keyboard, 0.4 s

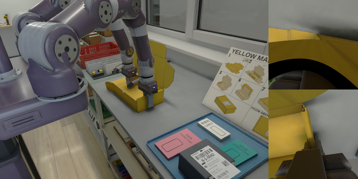R 40 516 789, 3 100 -5, 54 -5 -84, 14. L -59 528 1013, 1 100 1, 53 0 -85, 7. Base. Camera 1323, -3 48 88, 100 6 0

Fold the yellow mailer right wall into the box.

R> r1 w1 i2 j2 x14 L> r4 x7
